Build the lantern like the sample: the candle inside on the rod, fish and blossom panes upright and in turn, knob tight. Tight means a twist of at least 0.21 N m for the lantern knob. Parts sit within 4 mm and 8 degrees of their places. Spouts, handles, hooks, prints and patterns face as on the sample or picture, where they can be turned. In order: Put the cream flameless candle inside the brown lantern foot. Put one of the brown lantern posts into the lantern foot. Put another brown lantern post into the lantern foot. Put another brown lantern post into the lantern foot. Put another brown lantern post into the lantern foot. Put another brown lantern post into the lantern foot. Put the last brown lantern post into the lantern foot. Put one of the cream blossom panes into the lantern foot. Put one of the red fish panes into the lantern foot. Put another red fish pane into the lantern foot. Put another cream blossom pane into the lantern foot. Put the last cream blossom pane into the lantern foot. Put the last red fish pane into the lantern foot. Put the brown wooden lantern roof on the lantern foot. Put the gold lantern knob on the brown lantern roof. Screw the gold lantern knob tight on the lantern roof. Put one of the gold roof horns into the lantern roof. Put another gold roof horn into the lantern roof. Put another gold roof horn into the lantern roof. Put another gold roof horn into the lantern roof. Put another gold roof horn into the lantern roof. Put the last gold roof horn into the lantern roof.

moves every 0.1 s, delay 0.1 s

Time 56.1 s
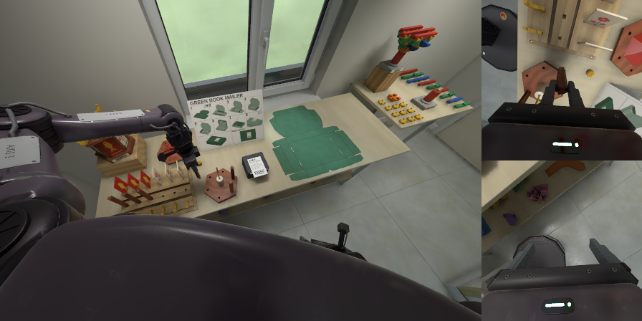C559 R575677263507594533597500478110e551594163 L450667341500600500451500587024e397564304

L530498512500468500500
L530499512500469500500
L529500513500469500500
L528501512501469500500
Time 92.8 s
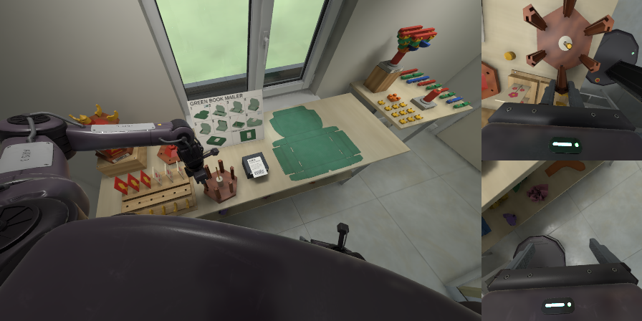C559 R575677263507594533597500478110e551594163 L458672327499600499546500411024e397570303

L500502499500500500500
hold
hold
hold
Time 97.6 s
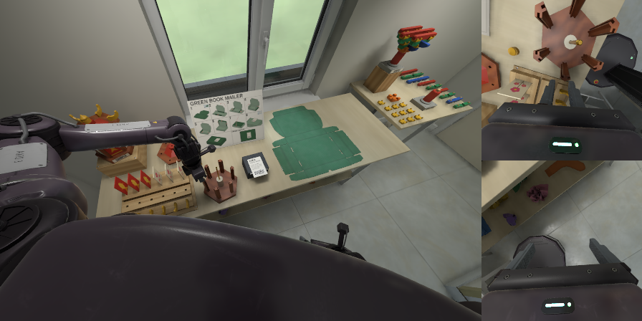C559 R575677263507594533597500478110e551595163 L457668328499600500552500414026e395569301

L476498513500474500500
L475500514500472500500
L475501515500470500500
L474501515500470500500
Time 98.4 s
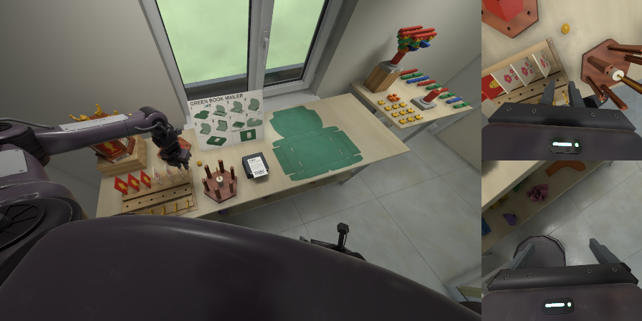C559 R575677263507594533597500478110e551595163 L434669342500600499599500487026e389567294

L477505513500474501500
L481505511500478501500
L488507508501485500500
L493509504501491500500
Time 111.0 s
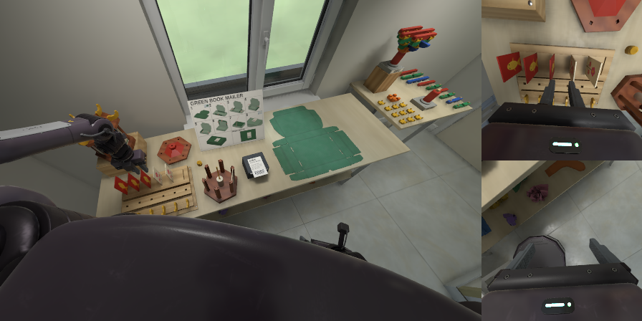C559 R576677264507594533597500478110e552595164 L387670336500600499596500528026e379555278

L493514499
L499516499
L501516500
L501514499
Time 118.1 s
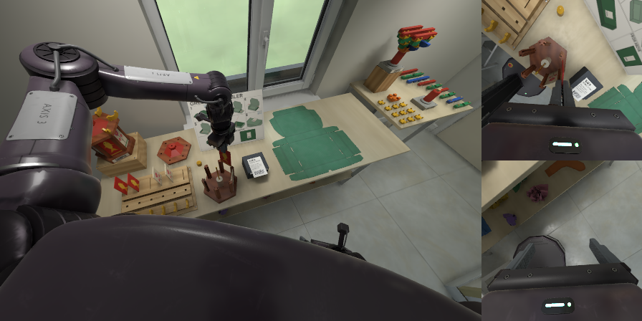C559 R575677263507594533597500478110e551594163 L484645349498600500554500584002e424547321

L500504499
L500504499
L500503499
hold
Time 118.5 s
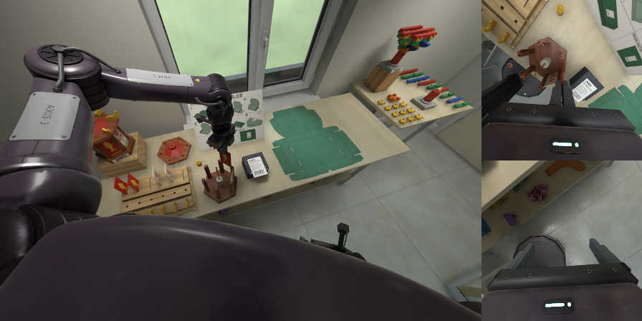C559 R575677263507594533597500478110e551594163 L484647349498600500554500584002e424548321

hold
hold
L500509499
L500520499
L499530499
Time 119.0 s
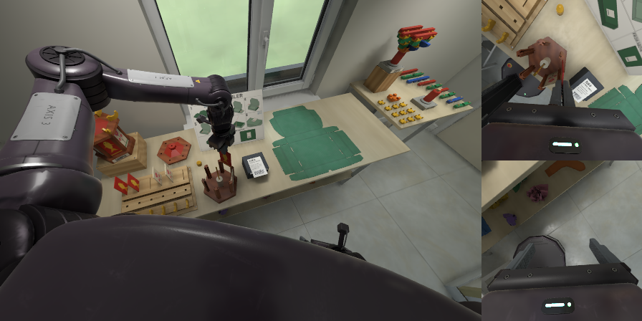C559 R575677263507594533597500478110e551594163 L484649349498600501554500584002e424549321

L499536499
L499539499e512517503
L500537499e514517503
L500529499e509516501
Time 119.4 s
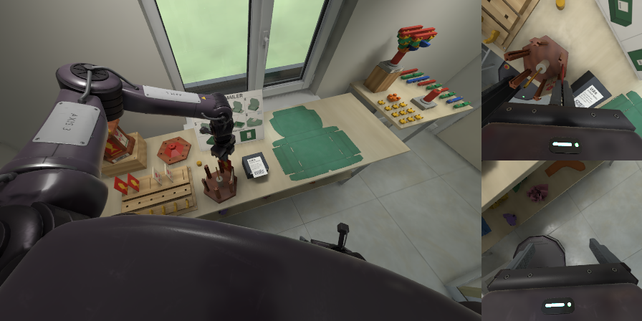C559 R575677263507594533597500478110e551594163 L484663349498600500554501584002e428557322

L500521498
L499514499
L499511499
L500505499
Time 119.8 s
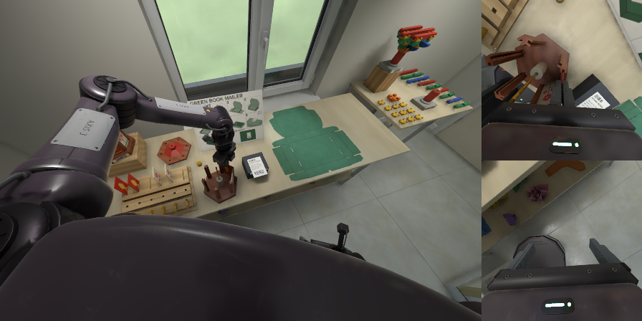C559 R575678263507594533597500478110e551594163 L484676349498600500554500584002e431563322

L500501499
hold
hold
L500500499500500501524
hold
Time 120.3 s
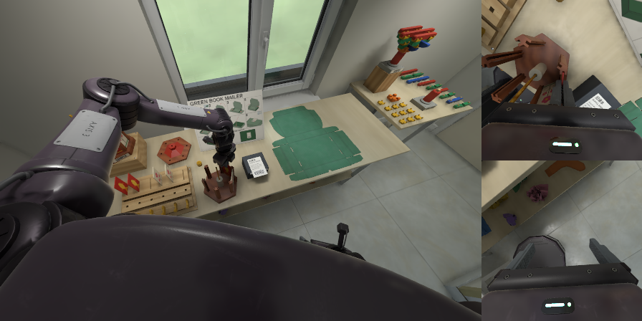C559 R575678263507594533597500478110e551594163 L484677349498600501554500584002e431564323

hold
hold
hold
hold
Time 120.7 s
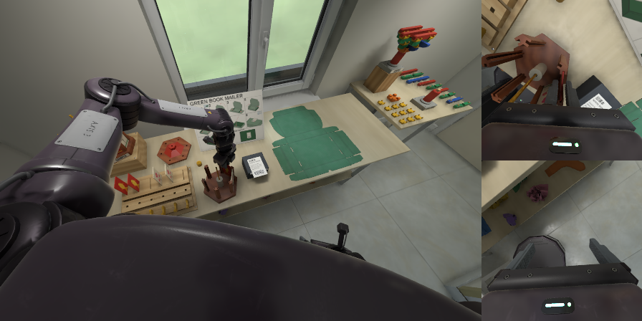C559 R575678263507594533597500478110e551594163 L484677349498600500554501584022e432564323

hold
hold
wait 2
L500489499
L499477499
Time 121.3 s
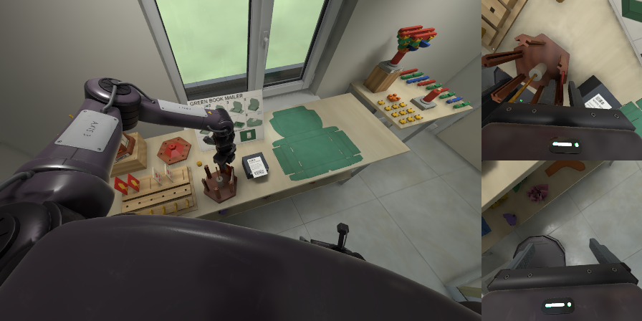C559 R575678263507594533597500478110e551594163 L484677349498600501554501584026e432564323

L497464498
L493457495500501500500
L486459491500502499500
L478467486500504500500e472478490
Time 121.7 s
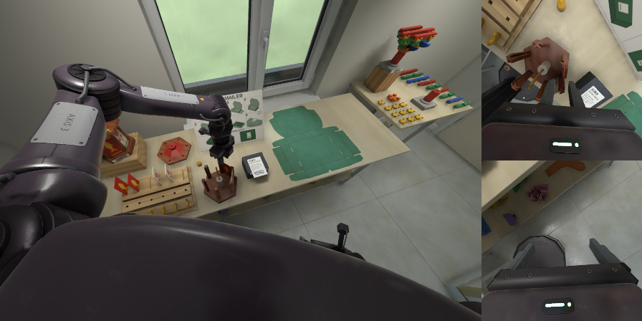C559 R575678263507594533597500478110e551594163 L483663348498600501554500584026e426556322

L468475482500506500500
L458483478499507500500
L451494477499509500500
L447502477500510500500
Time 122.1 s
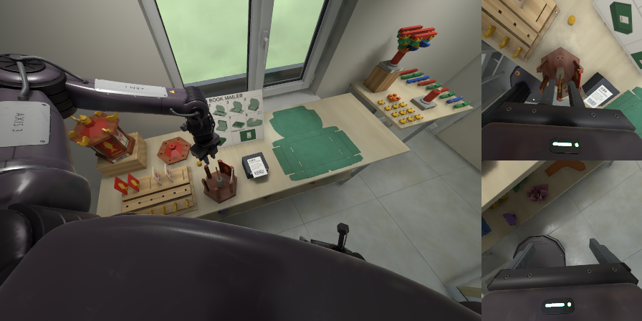C559 R575677263507594533597500478110e551594163 L466651340499600501562500578026e410549315

L445507478500510500500
L445510481500510500500
L444512484500510500500
L444512486499509500500
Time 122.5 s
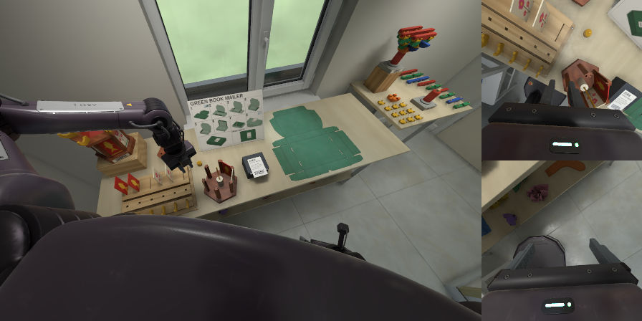C559 R575677263507594533597500478110e551594163 L445654332499600501573500569026e390550298

L444512489499510500500
L443511492500510500500
L442511494500510501500
L442511496500510501500
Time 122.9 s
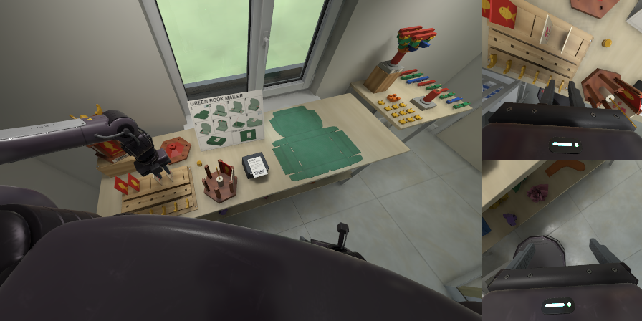C559 R575677264507594533597500478110e551595164 L420660328500600500582500558026e379554278

L443512499500510500500
L443512502500510500500
L443513505500510500500
L445513507500510500500
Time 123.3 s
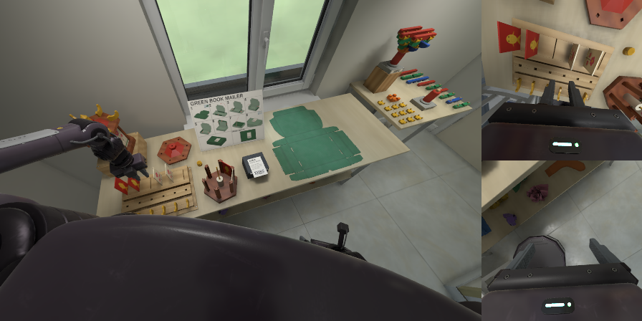C559 R576677264507594533597500478110e552595164 L391666328500600500590500543026e376555269

L450512508501509501500
L458512508501507501500
L472511506500505500500
L485510503500503500500
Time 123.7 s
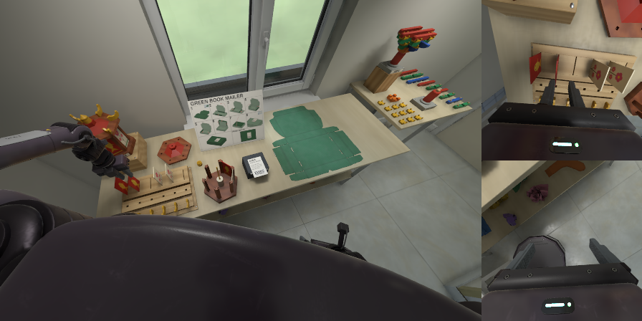C559 R576677264507594533597500478110e552595164 L371672331500600500595500532026e377556272

L494512500
L499515499
L500516499e505508509
L501515499
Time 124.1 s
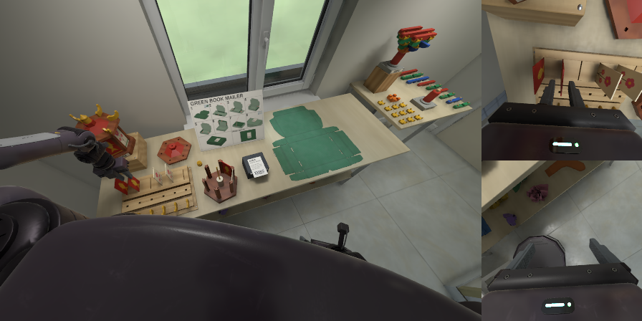C559 R576677264507594533597500478110e552595164 L368679332500600500595500530026e379557278

L501508498
L501501500
hold
hold
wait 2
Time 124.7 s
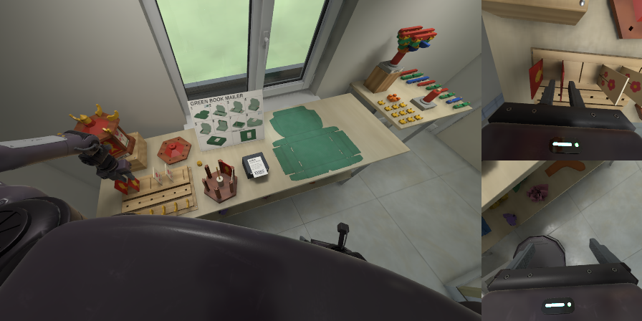C559 R576677264507594533597500478110e552595164 L368682332500600500595500530026e380559280

hold
L501498499
hold
L501499499
hold
L501499499
L501499499500500500474
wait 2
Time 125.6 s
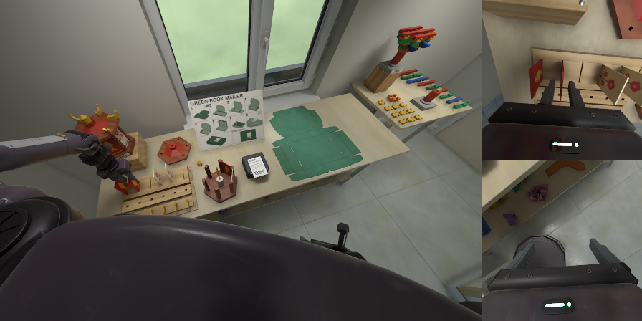C559 R576677264507594533597500478110e552595164 L368682332500600500595500530026e380559280

hold
hold
hold
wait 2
L501488499
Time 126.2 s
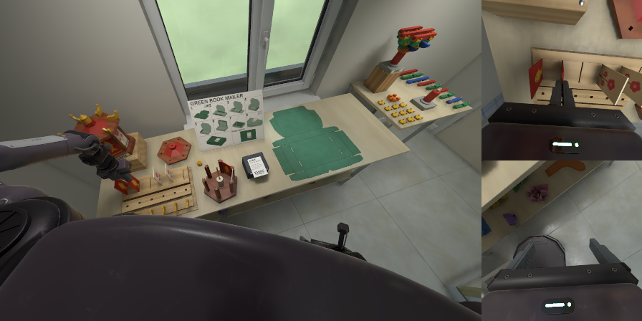C559 R576677264507594533597500478110e552595164 L368682332500600500595500530002e380559280

L501476499
L503464498
L506456498500502500500
L515450497500505500500
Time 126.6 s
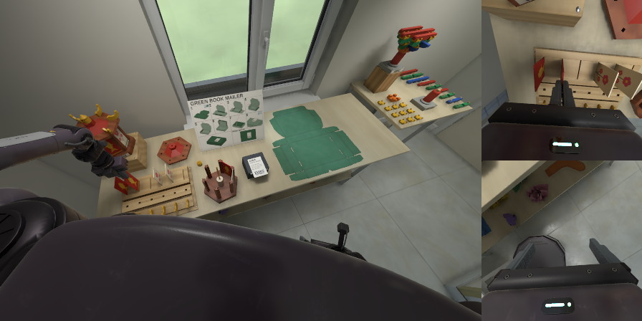C559 R576677263507594533597500478110e552595163 L369673332500600500595500530002e377556274

L526450496500509500500
L539456496500514500500
L550462495499517500500
L557470494499519500500
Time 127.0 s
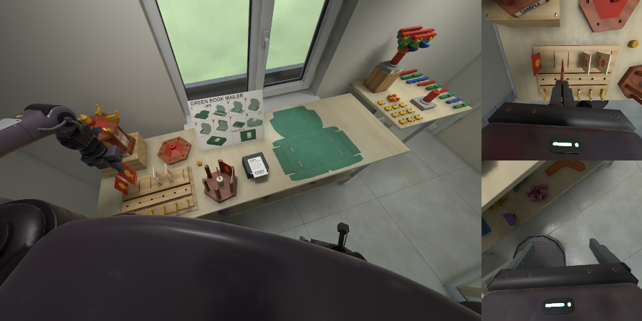C559 R576677264507594533597500478110e552595164 L376654331500600501598500520002e375554263

L560479494500521500500
L562485493500522499500
L563489493500522499500
L564493493500522500500
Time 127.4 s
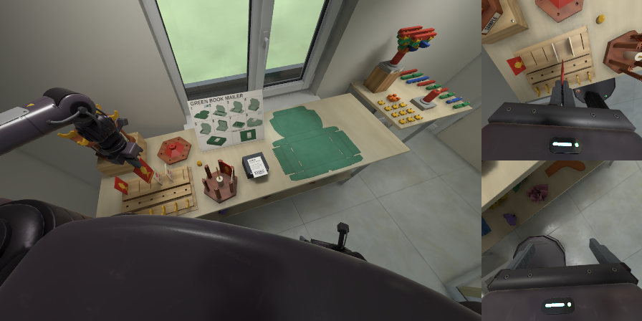C559 R576677264507594533597500478110e552595164 L404642329500600501599500486002e375554265

L564495493500522500500
Re500500500 L564495493499522499500e514498540
L564495493499522499500
L563495493500522500500
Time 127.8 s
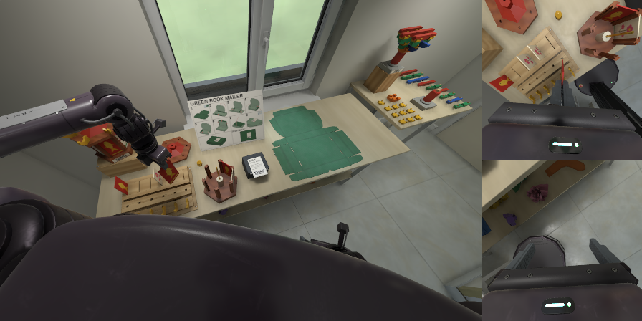C559 R576677264507594533597500478110e552595164 L429640326500600501590500457002e379554279

L564497491500522500500e532492549
L565497492500522499500e540479551
L562497493500521499500e549475548
L557499494500520500500e549484541
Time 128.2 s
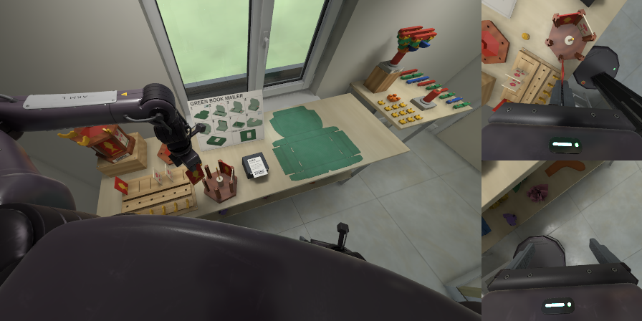C559 R575678263507594533597500478110e551595163 L460639323501600500568500427002e394549301

L549501494500517500500e545495532
L534504495500512499500e532500520
L519507497501507499500
L507511498
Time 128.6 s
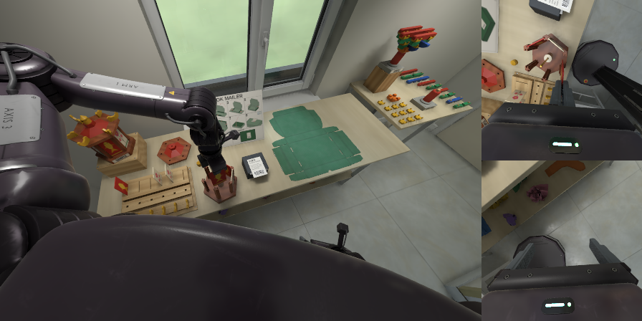C559 R575678263507594533597500477110e551595163 L480640321500600500547500412002e412545316

L501513499
L500509500
hold
hold
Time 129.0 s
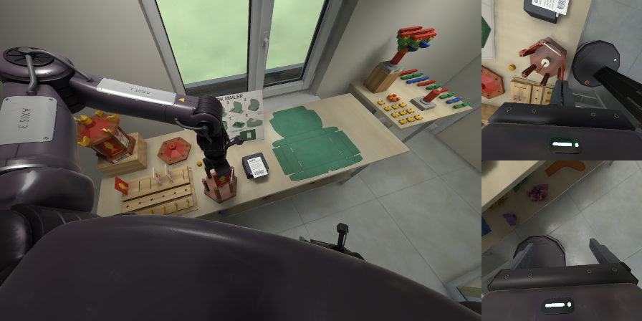C559 R575678263507594533597500478110e551595163 L483645321501600501545500411002e415547317

hold
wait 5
L499500499
hold
hold
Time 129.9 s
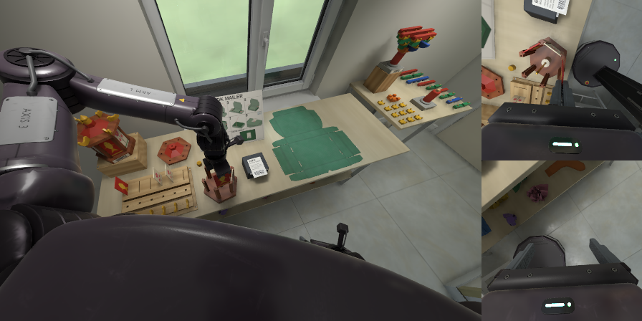C559 R575678263507594533597500478110e551595163 L483645321501600501545500411002e415548317

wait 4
L500500499500501500500
L501500499499502500500
L501501499499502500500
hold
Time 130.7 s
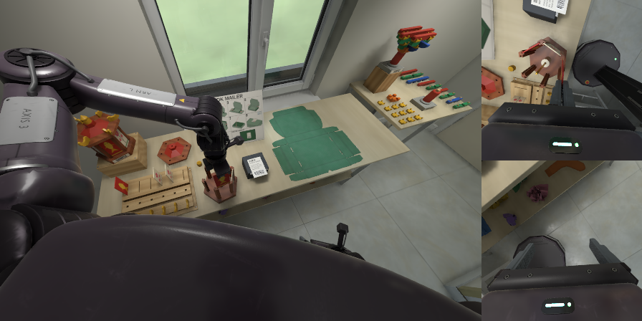C559 R575678263507594533597500478110e551595163 L483645321501600500544500410002e415548317

L500502500
L500503499
L500504499
L500504499
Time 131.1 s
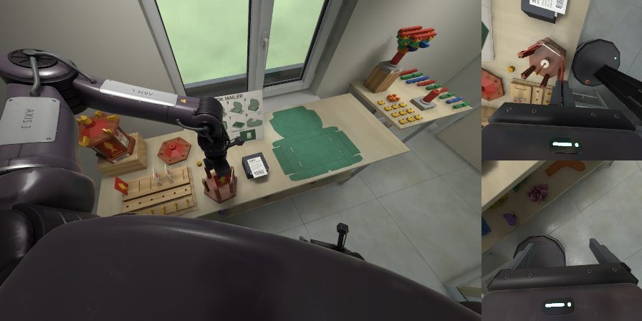C559 R575678263507594533597500478110e551595163 L483646321501600500543499410002e415548318

L500504499
L500504498
hold
L500500499
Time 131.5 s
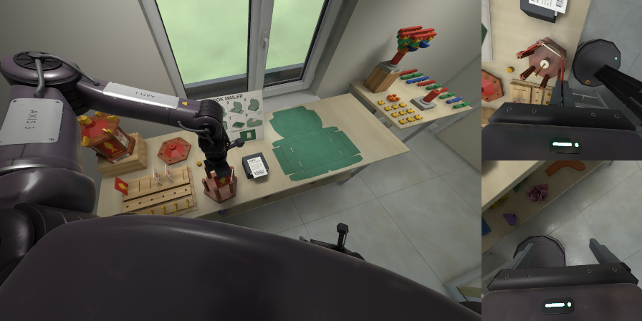C559 R575678263507594533597500478110e551595163 L483648321501600500543499410002e415549318

hold
hold
L500509499
L500520499
L500530499
